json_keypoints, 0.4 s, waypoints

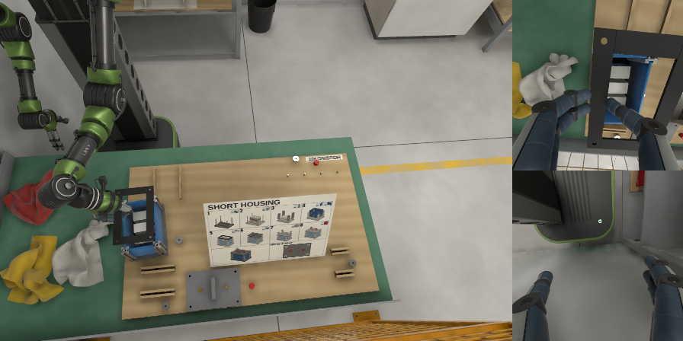R 129 -222 685, 0 0 -100, 100 0 0, 126, tips 0 -75 146, 12 74 147, -12 74 147. L 667 175 1046, 1 1 -100, -2 100 1, 19, tips 0 19 145, 12 -17 146, -12 -17 146. Base. Camera 1002 514 2075, -40 10 -91, 11 99 7
{"right": {"points": [128.8, -222.4, 805.1, 55.8, -222.3, 685.1, 201.9, -222.2, 685.1], "thumb": [0.0, -74.9, 145.6], "index": [11.5, 73.7, 146.7], "middle": [-11.5, 73.7, 146.7]}, "left": {"points": [665.8, 173.9, 1165.7, 667.0, 193.9, 1045.8, 667.9, 155.3, 1045.6], "thumb": [0.0, 19.0, 144.6], "index": [11.5, -16.9, 145.8], "middle": [-11.5, -16.5, 146.4]}, "base": [0.0, 0.0, 0.000]}

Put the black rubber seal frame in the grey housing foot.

{"right": {"points": [128.3, -222.2, 805.2, 55.2, -222.2, 685.2, 201.3, -222.2, 685.2], "thumb": [0.0, -74.8, 145.6], "index": [11.5, 73.6, 146.8], "middle": [-11.5, 73.6, 146.8]}, "left": {"points": [682.5, 178.6, 1143.6, 684.2, 190.5, 1023.6, 686.2, 166.8, 1023.6], "thumb": [0.0, 4.3, 139.0], "index": [11.5, -6.5, 142.3], "middle": [-11.5, -3.8, 141.4]}, "base": [-0.1, 0.2, 0.000]}
